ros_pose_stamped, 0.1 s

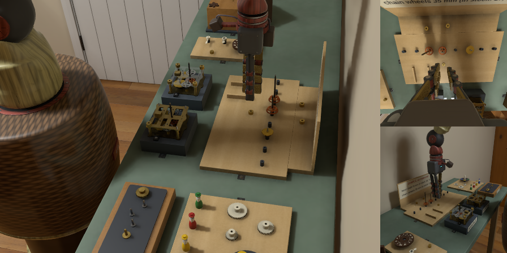R 536 75 74, -1 0 -100, -18 -98 0, 20. Camera 499 -851 744, -10 76 -64, 100 6 -8
pose: {position: {x: 0.5361, y: 0.0752, z: 0.0740}, orientation: {x: 0.996, y: -0.088, z: -0.005, w: 0.001}}
gripper: {position: 0.0198}

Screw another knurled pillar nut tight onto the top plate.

pose: {position: {x: 0.5366, y: 0.0741, z: 0.0457}, orientation: {x: 0.996, y: -0.089, z: -0.002, w: 0.000}}
